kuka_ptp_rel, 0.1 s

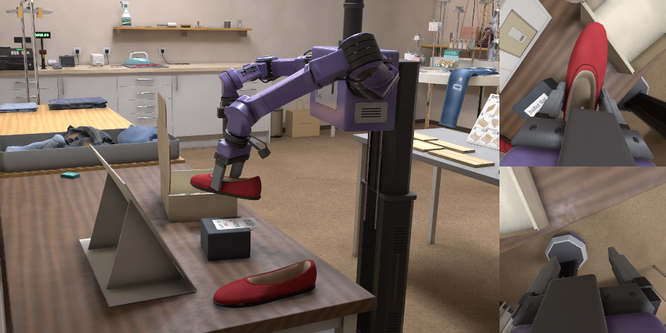R joints 80 70 91 128 -66 -105 91, 400 -251 973, 1 -3 -100, -1 -100 3, 94. L joints 125 56 34 107 -60 -51 -2, 516 268 953, 19 -23 -95, -77 -64 0, 64. Torso joints 816. Base. Camera 810 1801 1379, -22 -95 -24, -97 23 2

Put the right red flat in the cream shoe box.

R: PTP_REL {A1 -0.04, A2 0.03, A3 -0.01, A4 0.04, A5 -0.07, A6 0.05, A7 -0.01}
L: PTP_REL {A1 -3.38, A2 -4.16, A3 3.51, A4 -2.96, A5 2.71, A6 -1.28, A7 -5.51}
L: GRIP(54.9)
